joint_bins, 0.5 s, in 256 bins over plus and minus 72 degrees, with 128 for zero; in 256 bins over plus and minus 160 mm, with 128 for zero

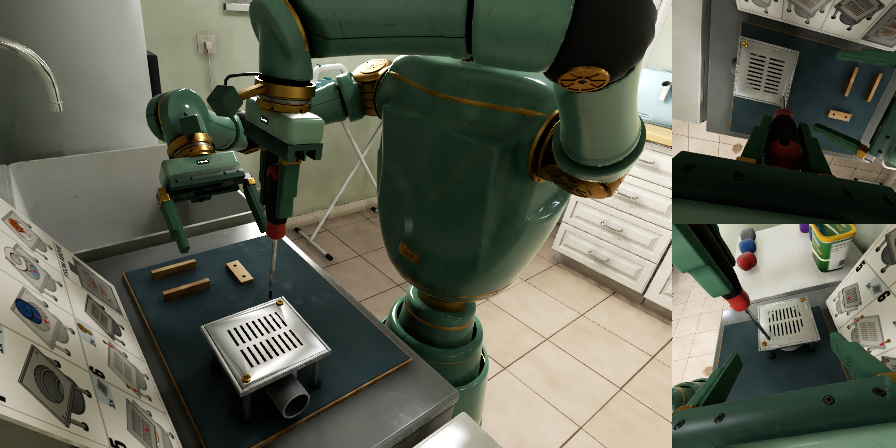R joints 74 27 -52 88 -106 85 115, 550 -13 180, 1 80 -60, 100 0 2, 110. L joints 136 16 -113 88 150 -96 92, 507 58 251, 8 1 -100, -1 -100 -1, 33. Torso joints 281. Base. Camera 754 494 499, -55 -68 -48, -81 59 8

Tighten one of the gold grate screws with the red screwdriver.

128 128 128 128 128 128 128 255 128 126 123 125 136 128 160 54 128 128 128 128
